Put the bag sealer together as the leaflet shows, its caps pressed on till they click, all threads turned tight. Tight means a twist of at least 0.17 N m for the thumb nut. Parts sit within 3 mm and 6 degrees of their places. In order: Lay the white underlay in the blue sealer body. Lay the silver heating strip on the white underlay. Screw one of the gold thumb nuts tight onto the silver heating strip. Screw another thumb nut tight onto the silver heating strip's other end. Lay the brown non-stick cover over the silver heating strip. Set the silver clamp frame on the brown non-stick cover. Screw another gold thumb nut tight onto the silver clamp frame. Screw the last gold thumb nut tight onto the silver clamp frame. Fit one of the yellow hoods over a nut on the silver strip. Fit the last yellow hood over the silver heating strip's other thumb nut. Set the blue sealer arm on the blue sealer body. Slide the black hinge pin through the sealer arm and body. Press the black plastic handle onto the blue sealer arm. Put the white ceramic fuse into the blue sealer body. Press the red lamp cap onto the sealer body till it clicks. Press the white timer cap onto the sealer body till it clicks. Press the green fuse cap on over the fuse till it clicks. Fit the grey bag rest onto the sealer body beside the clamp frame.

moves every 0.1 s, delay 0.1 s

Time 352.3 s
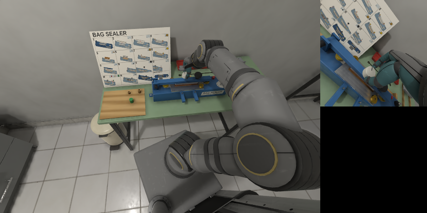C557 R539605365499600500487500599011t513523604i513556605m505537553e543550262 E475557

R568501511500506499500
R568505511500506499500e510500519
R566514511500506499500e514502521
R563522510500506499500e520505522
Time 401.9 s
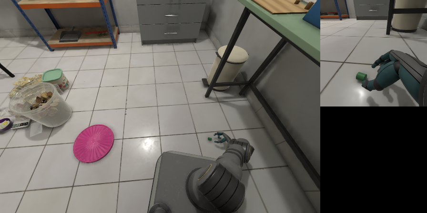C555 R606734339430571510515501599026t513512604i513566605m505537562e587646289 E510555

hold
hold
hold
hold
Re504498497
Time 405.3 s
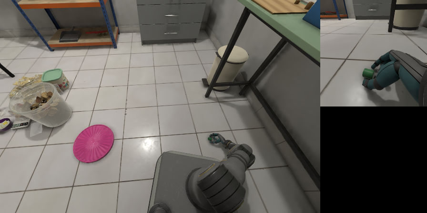C555 R600741340430571513518500598020t513517604i513562605m505537562e589648284 E510555

Rt500504500
Ri500497500
Rt500504500i500497500
Rt500504500
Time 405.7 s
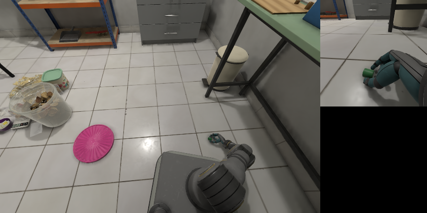C555 R600741340430571513518500598015t513520604i513559605m505537562e589648284 E510555

Rt500504500i500497500
Rt500504500i500497500
Rt500504500
Rt500504500i500497500
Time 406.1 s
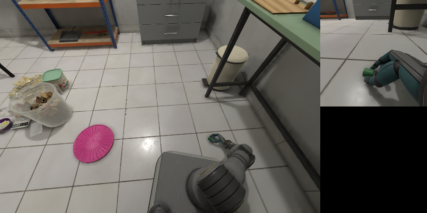C555 R600741340430571513518500598010t513524605i513556605m505537562e589648284 E510555

Rt500502500i500498500
Rt500505498i500494498m500500498
Rt500509497i501490497m500500497
hold
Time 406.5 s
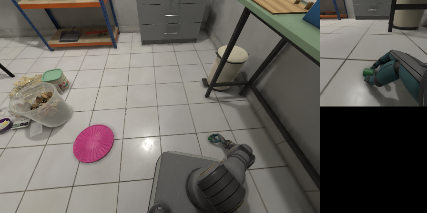C555 R600741340430571513518500598008t513525604i513555605m505537561e589648284 E510555

Rt501510497m500500497
hold
Rm500500497
Ri501491498
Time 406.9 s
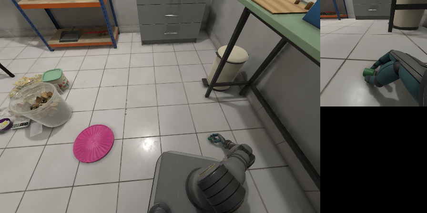C555 R600741340430571513518500598007t513526604i513555605m505537558e589648284 E510555

hold
Rm500500498
R501499501500500497500e506491500
R500497501499502491500
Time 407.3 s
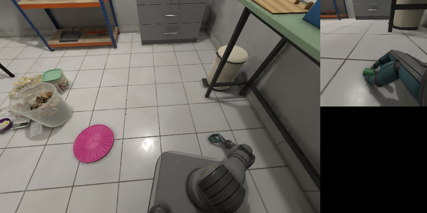C555 R600741340431571512518500598007t513526604i513555605m505537555e589648284 E510555

R499494501497503485500i502490497m500500498
R497492500496503480500
R496492500495503478500
R496493500495504477500
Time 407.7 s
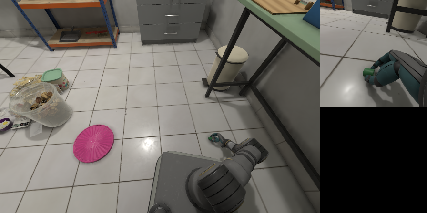C555 R600740340448585513522499598007t513526604i513555605m505537554e597631288 E510555

R496494500494504477500
R496495500494504477500
R495496501493503478500
R494498500493503478500
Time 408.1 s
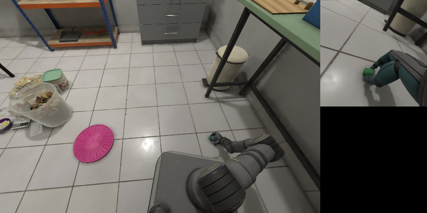C555 R600739340473596509527499596007t513526604i513555605m505537554e600621286 E510555

R495499500492503478500
R497500500492504477500
R499500501492504476500
R499500501492504476500
